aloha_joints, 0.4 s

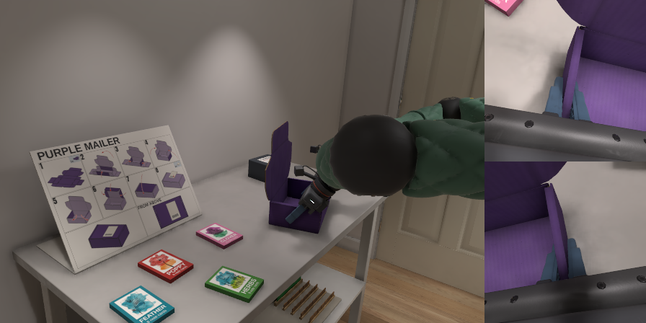R joints 80 39 -96 102 47 -59 64, 883 -103 850, 58 13 -81, 22 -98 0, 9. L joints 92 35 -112 107 -135 72 -81, 835 117 855, 58 13 -80, 22 -98 0, 9. Torso joints 655. Base. Camera 430 1051 1347, 50 -81 -31, -84 -54 4
[1.599, 0.613, -1.949, 1.875, -2.350, 1.249, -1.409, 0.08, 1.393, 0.679, -1.676, 1.772, 0.814, -1.034, 1.111, 0.08, 0.655, 0.000, 0.000, 0.000]

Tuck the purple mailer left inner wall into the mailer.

[1.589, 0.607, -1.949, 1.863, -2.346, 1.247, -1.404, 0.06, 1.391, 0.678, -1.677, 1.771, 0.810, -1.033, 1.115, 0.06, 0.654, 0.000, 0.000, 0.000]
